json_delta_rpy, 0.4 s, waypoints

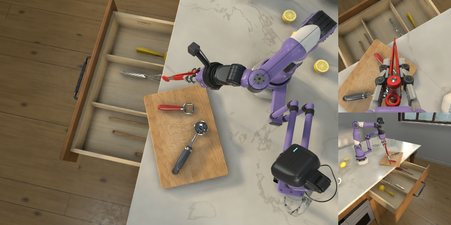R 303 138 403, 52 -23 -82, -45 -89 -4, 13. Camera 296 452 1161, 6 -24 -97, -98 -21 -1

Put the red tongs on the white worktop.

{"arm": {"position": {"x": -15.0, "y": -67.4, "z": -31.5}, "rotation": {"roll": -13.9, "pitch": -15.8, "yaw": -17.1}, "grip": 0.08}}
